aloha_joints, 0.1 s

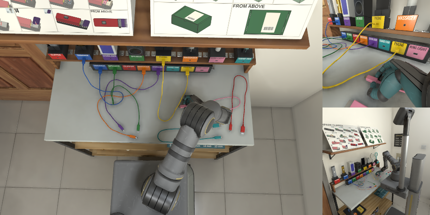R joints 24 61 -18 98 -94 -68 81, 445 -99 -1, -13 64 -76, 98 19 0, 6, tips 15 25 90, 15 52 91, 5 36 62. Torso joints 578. Base. Camera 86 -4 1145, 29 1 -96, 2 -100 0
[0.414, 1.066, -0.307, 1.707, -1.646, -1.184, 1.414, 0.08, 0.015, 0.025, 0.090, 0.015, 0.052, 0.091, 0.005, 0.036, 0.062, 0.578, 0.000, 0.000, 0.000]

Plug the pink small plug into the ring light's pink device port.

[0.414, 1.068, -0.307, 1.705, -1.648, -1.184, 1.415, 0.02, 0.015, 0.027, 0.090, 0.016, 0.047, 0.091, 0.005, 0.036, 0.063, 0.578, 0.000, 0.000, 0.000]
